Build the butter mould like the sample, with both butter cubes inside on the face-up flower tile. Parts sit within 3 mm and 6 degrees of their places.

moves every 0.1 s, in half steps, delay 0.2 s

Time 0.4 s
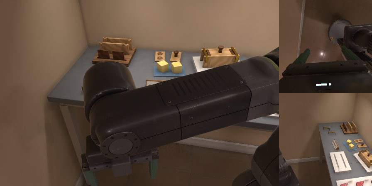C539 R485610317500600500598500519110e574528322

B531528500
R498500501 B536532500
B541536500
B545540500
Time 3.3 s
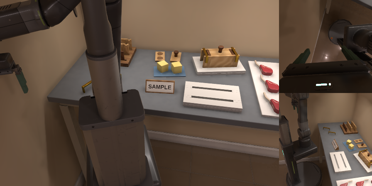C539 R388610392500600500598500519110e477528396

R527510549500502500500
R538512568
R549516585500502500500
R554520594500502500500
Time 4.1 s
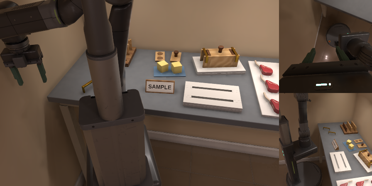C539 R403616418500600499599500517070e487529391

R561520596502504499500
R560522595502504499500
R563522595502504499500
R564522594502504499500
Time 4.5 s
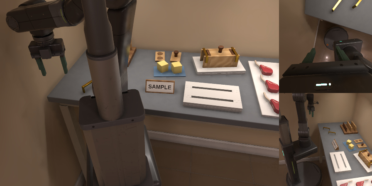C539 R415620438499600499599501514070e484529387

R566522593502504499500
R566520593502504499500
R566520593502506499500
R568522592
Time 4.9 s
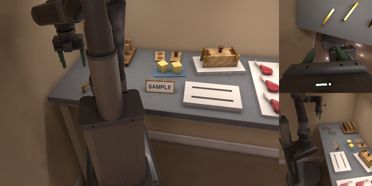C539 R429625458499600499599501511070e475528389

R569522591503504498500
R570522588503504498500
R570520588502506499500
R571522590
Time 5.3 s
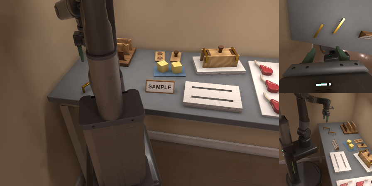C539 R443629477499600500600501507070e467528400

R573522589502504499500
R573522586501506497500
R574520583501506497500
R575522585502504499500
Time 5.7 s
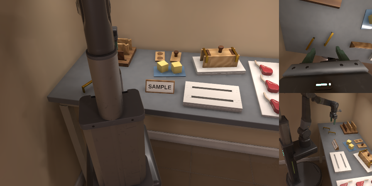C539 R458634495499600500600501504070e464530417

R577520584502504499500
R577520581502504499500
R577520581502504499500
R576522579502504499500
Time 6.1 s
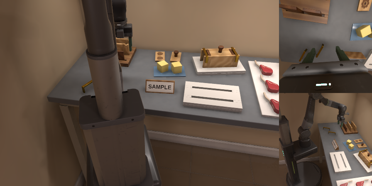C539 R474639513500600499600500500070e467535435

R578522578500504500500
R578520575500504500500
R581520576502504499500
R582520573
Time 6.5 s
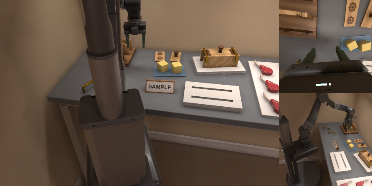C539 R491643530499600499600501498070e473544452

R581520571502504499500
R577522569
R566528557
R552534542502502499500
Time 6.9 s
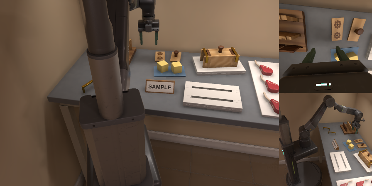C539 R508648546500600499600500495070e481556467

R528530525
R511522509
R500510500
hold
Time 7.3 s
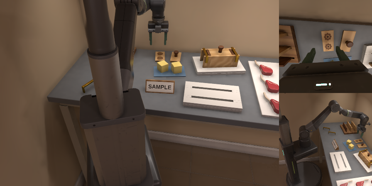C539 R518655555500600500600500494070e486564474

hold
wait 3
R498496497
hold
hold
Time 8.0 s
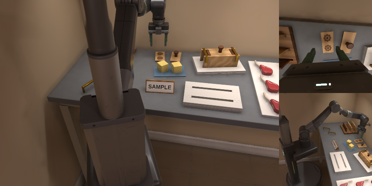C539 R518656555500600500600500494070e486564474

R498498497
hold
R501502497
R509518496
R518540495
R514556496
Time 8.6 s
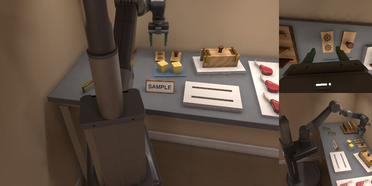C539 R518656554500600500600500494070e486564474

R505562497
R499556498
R499544498
R498530497
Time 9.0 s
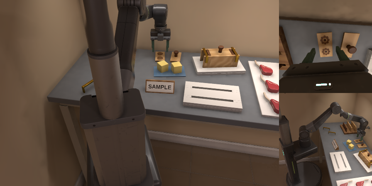C539 R520668554500600500600500494070e488569478

R498518497
R499506498
hold
R499498498500500500460
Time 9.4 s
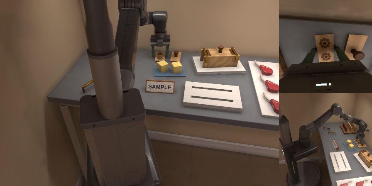C539 R520675554500600500600500494070e488571479

R498498497500500500460
R499498498500500500460
R499496498500500500460
R499498498500500500490
